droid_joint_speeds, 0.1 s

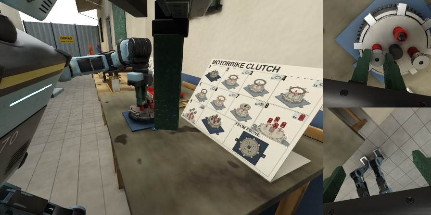R joints 159 65 -90 111 -62 114 -107, 398 -338 253, 0 0 -100, -35 -94 0, 110. L joints 123 50 -76 119 98 -103 -151, 440 216 98, 0 0 -100, 66 75 0, 22. Torso joints 338. Base. Camera 389 -398 307, 21 91 -36, 98 -22 1

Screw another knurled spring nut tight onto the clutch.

[0.00, 0.00, 0.00, 0.00, 0.00, 0.00, 0.00, 0.00, 0.00, 0.00, 0.00, 0.00, 0.00, 0.00, -0.03, 0.66, 0.000, 0.000, 0.000, 0.00]
